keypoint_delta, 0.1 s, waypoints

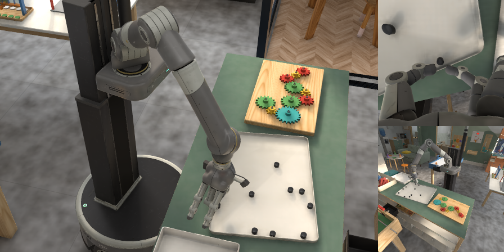R 98 1306 1052, -3 100 -3, -58 -4 -82, 19, tips 0 -22 158, 30 124 157, 0 20 160, -30 125 157. Base. Camera 1350, 0 67 74, 100 0 0

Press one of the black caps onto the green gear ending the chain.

R500521500503499503498499496t500500500i500500500m500500500r500500500 B500500500
